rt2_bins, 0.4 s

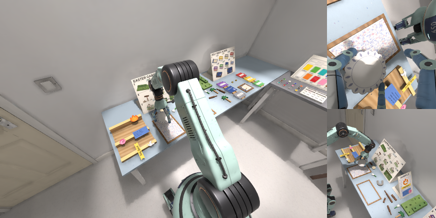R 454 -66 98, -47 -2 -88, -48 84 24, 119, tips 0 -70 147, 57 33 147, -58 34 146. Base. Camera 40 172 734, 58 -32 -75, -48 -88 0

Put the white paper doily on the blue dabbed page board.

0 125 113 90 128 139 127 47 128 128 128 128 128 128 128 128 128 128 128 128
